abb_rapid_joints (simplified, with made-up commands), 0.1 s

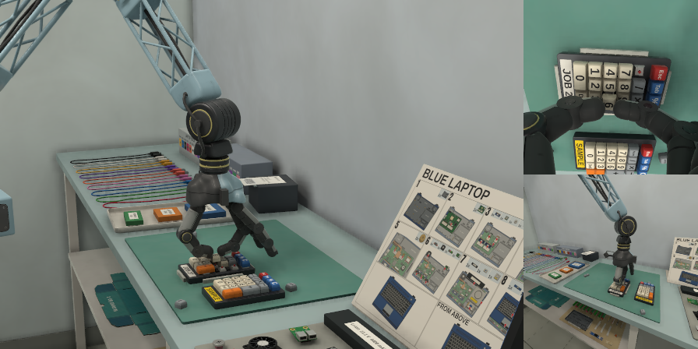R joints 8 35 -37 117 34 38 -55, 510 -349 49, 0 0 -100, 98 -21 -1, 8, tips 0 -19 159, 30 110 168, 0 13 160, -30 111 167. Torso joints 438. Camera -206 -1581 561, 54 81 -24, 83 -56 -1
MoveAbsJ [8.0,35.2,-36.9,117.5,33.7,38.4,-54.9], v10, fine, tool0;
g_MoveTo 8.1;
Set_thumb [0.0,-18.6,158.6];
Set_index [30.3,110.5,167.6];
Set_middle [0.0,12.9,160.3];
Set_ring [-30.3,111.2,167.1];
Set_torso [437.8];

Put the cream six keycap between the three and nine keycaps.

MoveAbsJ [8.2,35.5,-36.6,117.4,33.9,38.2,-55.0], v20, fine, tool0;
g_MoveTo 0.0;
Set_thumb [0.0,-15.8,157.3];
Set_index [30.3,110.6,167.5];
Set_middle [0.0,8.9,158.4];
Set_ring [-30.3,110.9,167.3];
